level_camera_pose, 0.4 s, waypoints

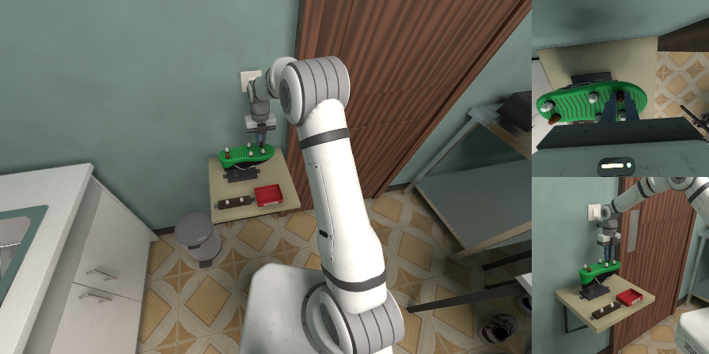R -21 590 637, 0 100 0, 98 0 19, 13. Camera 749, 0 79 61, 100 0 0
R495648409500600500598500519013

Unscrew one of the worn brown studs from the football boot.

R495648409500600499545501589007
